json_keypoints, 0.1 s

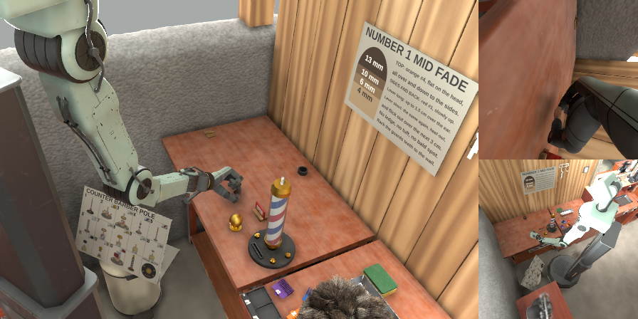R 617 -79 784, 33 -74 -59, 91 40 0, 12, tips 22 34 128, 23 76 131, 8 53 80, -13 50 72. Base. Camera -323 -575 1836, 68 37 -64, 51 -86 5
{"arm": {"points": [577.9, 9.7, 854.3, 602.4, -85.4, 783.6, 631.5, -72.6, 783.6], "thumb": [21.9, 33.9, 128.5], "index": [23.4, 76.3, 131.0], "middle": [8.1, 53.1, 80.4], "ring": [-13.1, 49.6, 71.6]}, "base": [0.0, 0.0, 0.000]}

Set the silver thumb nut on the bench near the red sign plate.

{"arm": {"points": [578.4, 11.7, 841.3, 604.3, -82.8, 770.5, 630.5, -71.2, 770.5], "thumb": [22.2, 34.8, 127.6], "index": [23.5, 72.9, 129.8], "middle": [8.1, 53.2, 81.6], "ring": [-13.2, 49.5, 72.7]}, "base": [0.1, 0.1, 0.000]}
